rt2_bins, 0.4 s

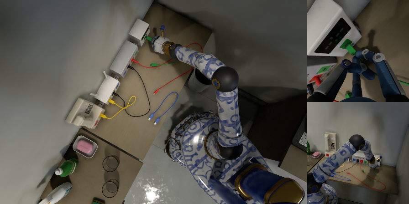R 711 -104 42, 66 3 -75, -63 -51 -58, 14, tips 0 29 102, 8 -1 143, -8 -1 143. Base. Camera 332 203 1360, 9 -7 -99, -64 -77 -1

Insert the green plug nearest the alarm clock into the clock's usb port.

0 130 129 128 127 127 128 218 128 128 128 128 128 128 128 128 128 128 128 128
